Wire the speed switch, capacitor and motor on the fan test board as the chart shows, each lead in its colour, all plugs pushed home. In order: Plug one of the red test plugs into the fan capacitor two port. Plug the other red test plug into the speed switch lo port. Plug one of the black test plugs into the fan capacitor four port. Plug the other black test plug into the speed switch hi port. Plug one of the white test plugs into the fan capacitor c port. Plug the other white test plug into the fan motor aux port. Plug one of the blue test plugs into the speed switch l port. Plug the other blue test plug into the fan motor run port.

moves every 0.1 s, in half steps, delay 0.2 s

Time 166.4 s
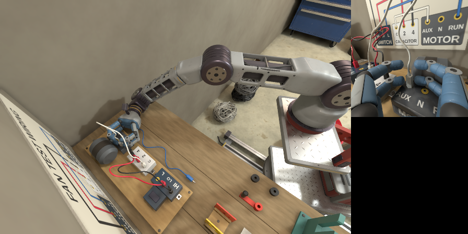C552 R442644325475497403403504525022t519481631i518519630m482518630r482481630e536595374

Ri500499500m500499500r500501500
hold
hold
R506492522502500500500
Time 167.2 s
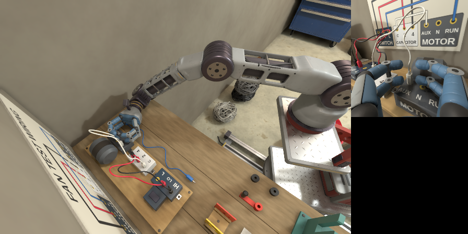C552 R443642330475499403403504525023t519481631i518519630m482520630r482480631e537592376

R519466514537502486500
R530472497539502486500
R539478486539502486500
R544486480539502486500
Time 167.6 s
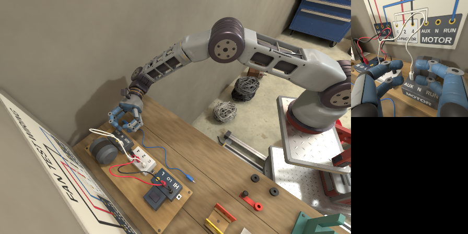C552 R446635335474523406404506528022t519481631i518519630m482520631r482480631e541575378

R548490475539502486500
R551494471539502486500
R555494469539502486500
R557498466539502486500
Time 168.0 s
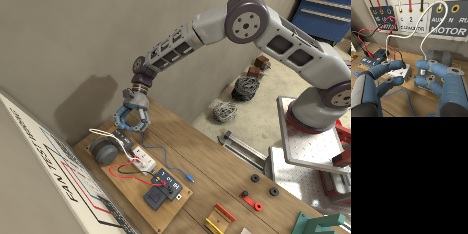C552 R456633331476549416405507531022t519481631i518519630m482520630r482480631e549555373

R559498464539502486500
R559500462537502486500
R558498460537502486500
R558500460539502484500
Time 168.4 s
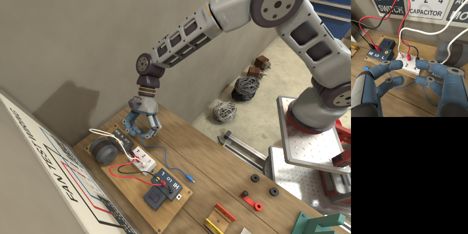C552 R466633326479568430406507535022t519481631i518519630m482520630r482480631e559540364

R559500462539502484500
R559502462539502484500
R559504462539502486500
R558506460539502486500
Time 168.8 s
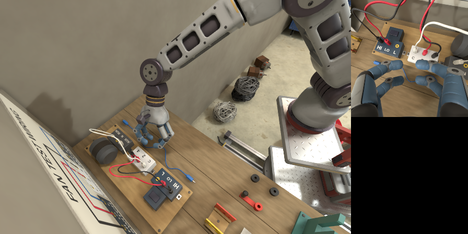C552 R479634318487587453408507538022t519481631i518519630m482520630r482480631e567531354

R559508462537502486500
R557514462537502486500
R557520462539502486500
R555526463539502486500
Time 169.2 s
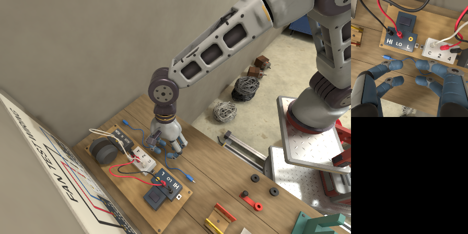C552 R491635311495597477409505541022t519481631i518519630m482520630r482480631e573526344

R553534465539502484500
R551546467537502486500
R547554467535502487500
R540554474527502489500
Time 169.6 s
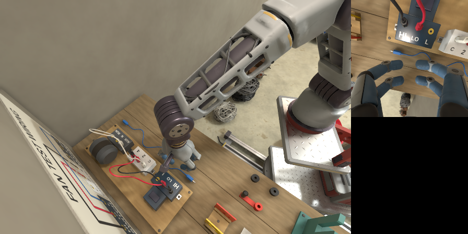C552 R502641305504600503410502543022t519481631i518519630m482520630r482480631e575528333

R526550481521502492500
R515532491
hold
R502502500500500500500
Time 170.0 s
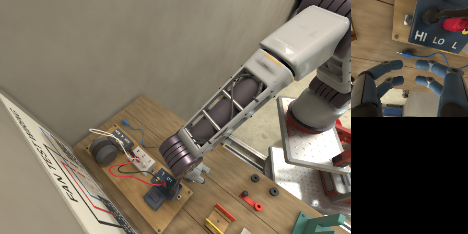C552 R509650301510598520410500545022t519481631i518519630m482520630r482480631e572534323

hold
hold
hold
R500502498
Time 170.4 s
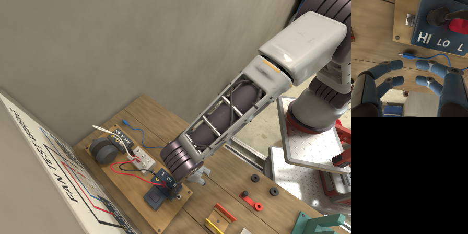C552 R510652300511597522411500545022t519481631i518519630m482520630r482480631e571536322

R499516494t500503500i500497500m500496500r500504500
R499530492t500504500i500496500m500495500r500505500
R501538492t500504500i500496500m500495500r500505500
R501536494t500503500i500496500m500495500r500505500
R500528496t500503500i500496500m500495500r500505500
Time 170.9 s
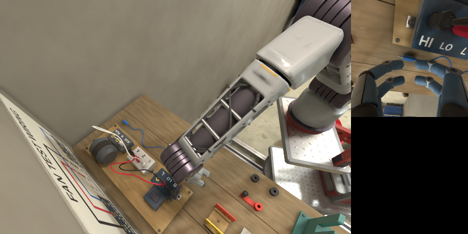C552 R510655299511597522411500545018t519483631i518517630m482517631r482483631e570537321

R500520500t500503500i500496500m500495500r500505500
R503512506t500504500i500496500m500495500r500505500
R507510513t500504500i500496500m500495500r500505500
R510506525t500504500i500496500m500495500r500505500
